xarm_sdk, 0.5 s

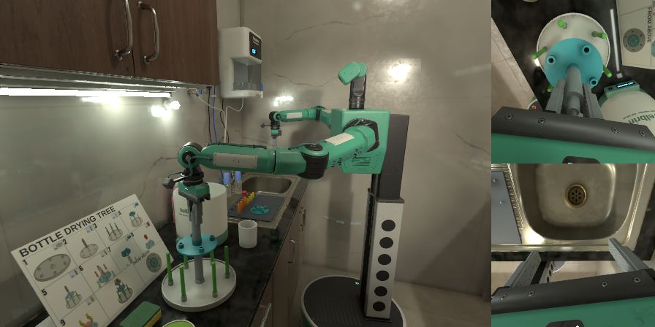R 476 -450 289, 0 0 -100, -1 -100 0, 110. L 670 660 243, 0 0 -100, 80 -60 0, 27. Base. Camera 381 1402 609, 16 -96 -23, -99 -16 -2
right.set_servo_cartesian([476.5, -449.7, 288.8, -179.8, 0.0, -0.7])
right.set_gripper_position(850)
left.set_servo_cartesian([670.4, 660.5, 242.7, -179.8, 0.0, 52.9])
left.set_gripper_position(207)
base.move(0.0, 0.0, 0.0)

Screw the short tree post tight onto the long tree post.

right.set_servo_cartesian([476.5, -449.6, 288.8, -179.7, 0.0, -0.7])
left.set_servo_cartesian([670.4, 660.7, 241.5, -180.1, 0.2, -7.0])
left.set_gripper_position(0)
